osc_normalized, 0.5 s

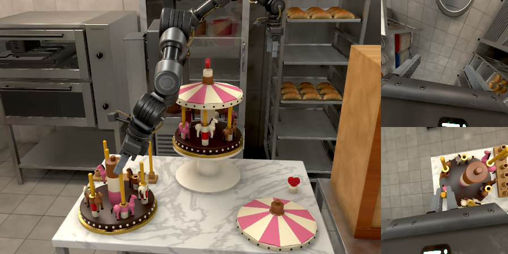R -78 -829 206, -50 0 -87, 1 100 0, 11. L 527 -25 362, 0 0 -100, 0 100 0, 110. Base. Camera 137 -1786 755, 0 92 -40, 100 -1 -2

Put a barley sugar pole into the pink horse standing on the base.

[-0.005, -0.002, -0.250, 0.000, 0.000, 0.000, 0.85, 0.000, 0.000, 0.000, 0.000, 0.000, 0.000, -1.00, 0.000, 0.000, 0.000]
